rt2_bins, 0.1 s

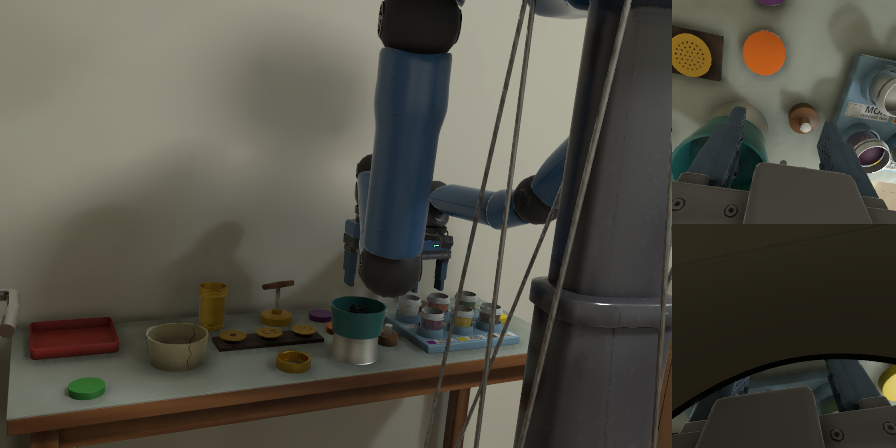R 612 -51 61, 0 -1 -100, 24 -97 0, 66. L 426 158 133, 7 -2 -100, 23 -97 4, 66. Base. Camera -794 512 488, 96 -22 -19, -21 -97 8

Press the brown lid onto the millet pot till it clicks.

0 128 128 127 128 128 128 76 128 130 129 128 128 128 77 128 128 128
